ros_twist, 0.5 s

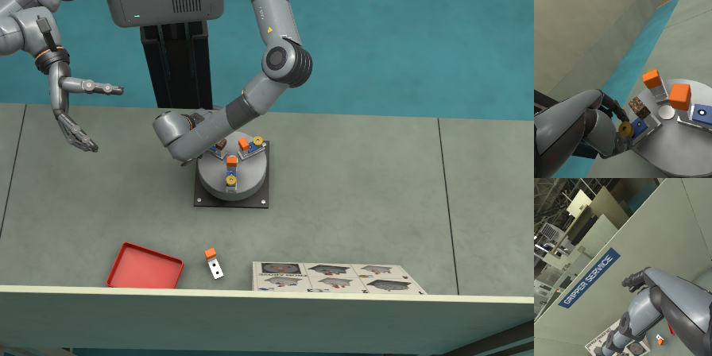R 518 -137 628, 47 85 -22, 81 -52 -28, 96, tips 17 -13 122, 29 106 123, 6 107 125, -18 107 121. L 340 59 147, 1 1 -100, 71 -71 0, 10, tips 15 -28 123, 25 -65 124, 6 -44 70, -13 -41 63. Camera 1108 42 1641, -38 10 -92, 15 99 5

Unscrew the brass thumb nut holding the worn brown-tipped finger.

right_twist: {linear: {x: 0.000, y: 0.000, z: 0.000}, angular: {x: 0.00, y: 0.00, z: 0.00}}
right_gripper: {position: 0.096}
right_thumb: {thumb_x: 0.000, thumb_y: 0.000, thumb_z: 0.000}
right_index: {index_x: 0.000, index_y: 0.000, index_z: 0.000}
right_middle: {middle_x: 0.000, middle_y: 0.000, middle_z: 0.000}
right_ring: {ring_x: 0.000, ring_y: 0.000, ring_z: 0.000}
left_twist: {linear: {x: 0.005, y: -0.001, z: 0.000}, angular: {x: 0.00, y: 0.00, z: 1.74}}
left_gripper: {position: 0.000}
left_thumb: {thumb_x: 0.000, thumb_y: 0.000, thumb_z: 0.000}
left_index: {index_x: 0.000, index_y: -0.002, index_z: 0.002}
left_middle: {middle_x: 0.000, middle_y: 0.000, middle_z: -0.009}
left_ring: {ring_x: 0.000, ring_y: -0.002, ring_z: -0.009}
